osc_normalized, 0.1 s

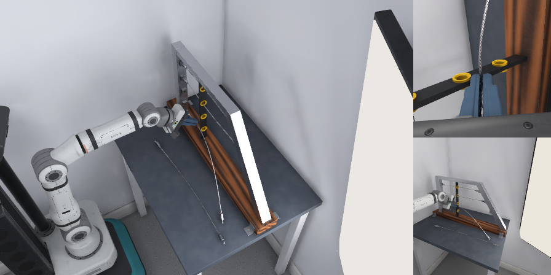R 631 19 176, 79 1 -61, -61 0 -79, 2. Base. Camera 194 -910 1322, 30 56 -77, 88 -48 -1

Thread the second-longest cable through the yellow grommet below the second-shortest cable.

[0.021, -0.023, 0.033, 0.003, -0.068, 0.001, 1.00, 0.000, 0.000, 0.000]
